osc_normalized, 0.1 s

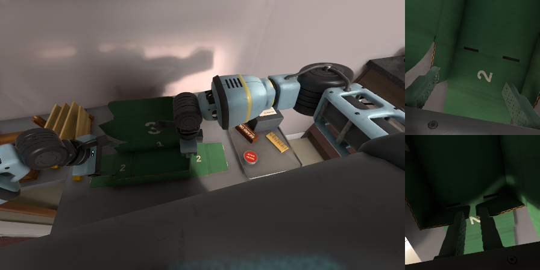R 419 -33 871, 1 6 -100, 99 -15 0, 20. L 457 229 867, 25 -28 -93, -95 10 -29, 90. Base. Head -14 56. Camera 154 -17 1355, 55 -14 -82, -25 -97 0

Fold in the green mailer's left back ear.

[0.000, 0.000, 0.000, 0.000, 0.000, 0.000, 0.59, 0.074, -0.003, -0.025, -0.009, -0.011, 0.009, -0.58, 0.000, 0.000, 0.000, 0.000, 0.000]
